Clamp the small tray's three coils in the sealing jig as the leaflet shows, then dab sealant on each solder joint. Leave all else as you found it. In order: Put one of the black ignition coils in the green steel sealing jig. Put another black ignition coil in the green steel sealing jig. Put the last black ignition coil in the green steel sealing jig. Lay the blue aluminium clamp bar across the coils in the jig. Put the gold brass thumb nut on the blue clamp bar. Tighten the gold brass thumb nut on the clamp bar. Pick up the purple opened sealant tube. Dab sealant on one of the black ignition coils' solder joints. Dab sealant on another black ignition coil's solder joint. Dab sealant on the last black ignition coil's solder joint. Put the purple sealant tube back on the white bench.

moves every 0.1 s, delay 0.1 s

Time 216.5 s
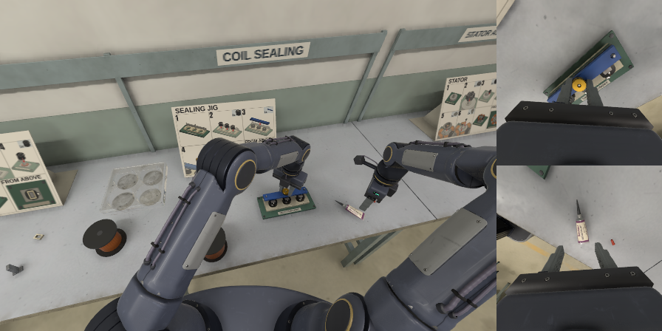C549 R601659348499600500560500580060e592550288 L535670366500600499583499444026e488574315 E500549

L499499499500520500500
L499499499500534500500
L499499499500537499500
L499499499500527499500
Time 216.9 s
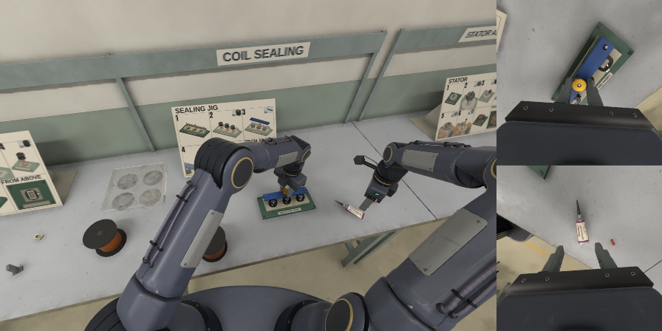C549 R601659348499600500560500580060e592550288 L535670366500600499560499420026e487574316 E500549

L499499499500519500500
L499499499500515500500
L500499499500514500500
L499499499500514500500
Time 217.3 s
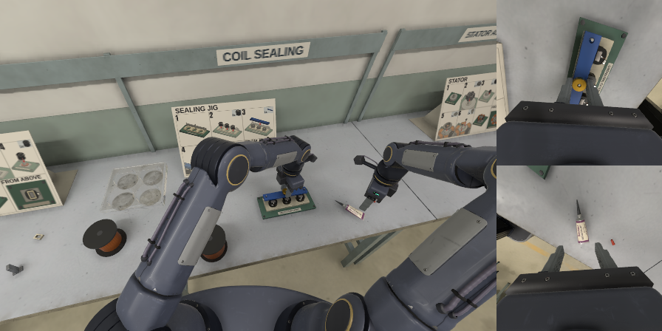C549 R602659348499600500560500580060e592550288 L535670366500600499535499406026e485575317 E500549

L499499499500514500500
L499499499500514500500
L499500499500514500500
L499499499500497500500
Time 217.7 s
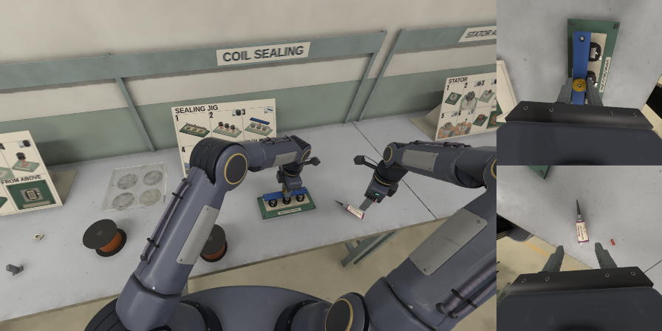C549 R602659348499600500560500580060e592550288 L535670366499600499516499401026e484575318 E500549

hold
hold
hold
hold
L499499499500500500515
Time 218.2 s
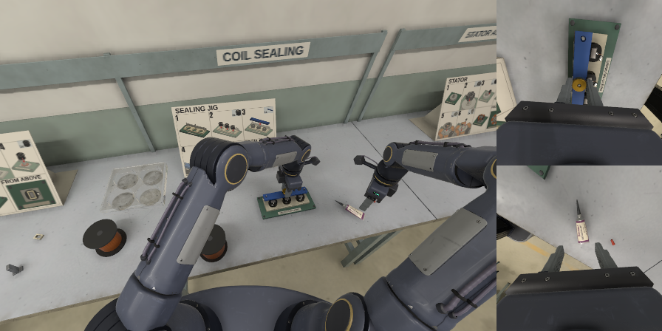C549 R602659348499600500560500580060e592550288 L535670365499600499521499402026e484575318 E500549

hold
hold
hold
hold
